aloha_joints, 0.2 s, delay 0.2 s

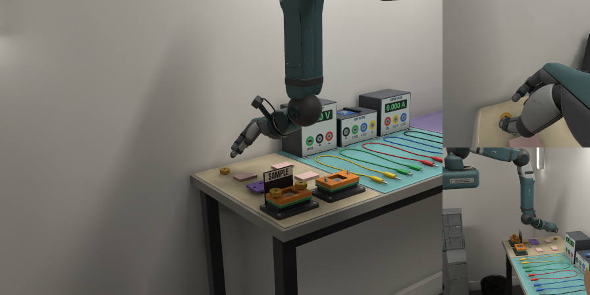R joints -6 93 87 -59 60, 632 92 72, 49 57 -66, 78 -62 5, 20, tips 15 23 124, 16 71 125, 6 43 74. Torso joints 900. Camera -325 759 430, 80 -52 -29, -56 -82 -8
[-0.096, 1.620, 1.511, -1.038, 1.044, 0.20, 0.015, 0.023, 0.124, 0.016, 0.071, 0.125, 0.006, 0.043, 0.074, 0.900]

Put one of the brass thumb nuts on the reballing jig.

[-0.109, 1.781, 1.244, -0.979, 1.171, 0.20, 0.015, 0.023, 0.124, 0.015, 0.071, 0.125, 0.006, 0.043, 0.074, 0.900]
